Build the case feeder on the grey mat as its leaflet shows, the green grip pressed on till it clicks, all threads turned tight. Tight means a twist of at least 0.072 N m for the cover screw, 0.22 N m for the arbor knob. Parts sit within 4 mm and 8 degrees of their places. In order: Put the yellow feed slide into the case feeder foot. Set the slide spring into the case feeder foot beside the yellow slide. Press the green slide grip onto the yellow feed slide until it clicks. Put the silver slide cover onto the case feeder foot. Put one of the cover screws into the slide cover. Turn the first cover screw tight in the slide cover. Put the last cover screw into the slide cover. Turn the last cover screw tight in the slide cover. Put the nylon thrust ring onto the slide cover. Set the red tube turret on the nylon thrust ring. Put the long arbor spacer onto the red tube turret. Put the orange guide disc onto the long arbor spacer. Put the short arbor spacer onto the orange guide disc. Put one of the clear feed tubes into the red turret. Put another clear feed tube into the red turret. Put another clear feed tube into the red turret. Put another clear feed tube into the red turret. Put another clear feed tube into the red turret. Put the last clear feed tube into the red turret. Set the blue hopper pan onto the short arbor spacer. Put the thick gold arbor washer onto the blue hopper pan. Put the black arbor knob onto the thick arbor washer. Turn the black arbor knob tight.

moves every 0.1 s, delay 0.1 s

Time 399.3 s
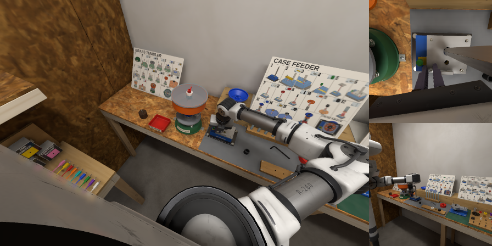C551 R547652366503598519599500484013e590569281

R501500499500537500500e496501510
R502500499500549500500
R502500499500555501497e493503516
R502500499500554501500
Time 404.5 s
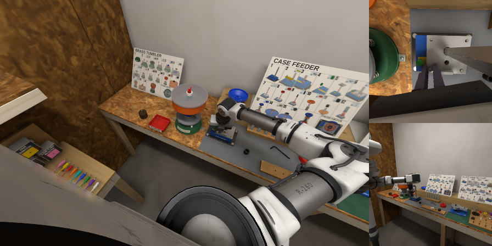C551 R547652366503598519599500484013e590569281

R501500499500537500497
R502500499500550501500e494502514
R502500498500556501500
R501500498500555500500e493504516
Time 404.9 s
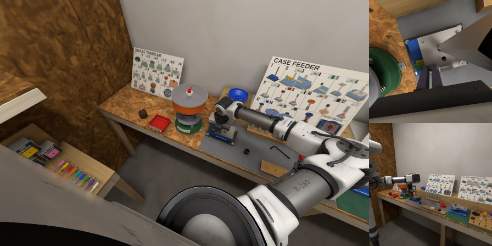C551 R548652366512598514577500436008e588569286

R501500498500545500500
R500500499501531500505
R500500500501507500500
R499500501500483500500e502496496
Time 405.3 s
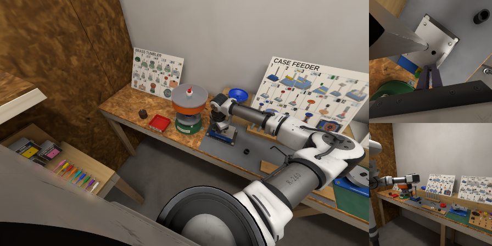C551 R548652365518598506533499406008e586571290

R499500501500463500500
R499500501500451500500e506493486
R499501501500445500500
R498500502499445500500e507496484
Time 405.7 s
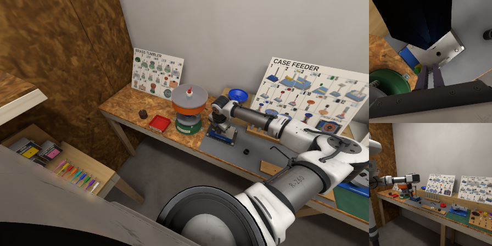C550 R548652366513598514576500435013e589569285

R498499501500455500500
R499500500500469500496
R500500500500493500500e501500498
R501500500500516500496
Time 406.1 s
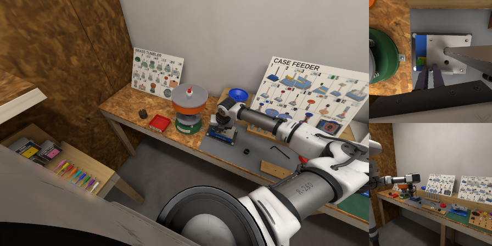C551 R547652366503598519599500486013e590569281

R501500500500537500500e496499510
R501501499500549500497
R502501499500555500500e493501516
R502501498500555501497
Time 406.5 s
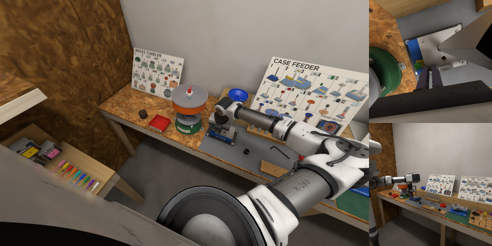C550 R548652366511598516583500444008e589569285

R501501498501546500500
R501501499500531500505e495504510
R500501500500507500500
R500501501500484500500
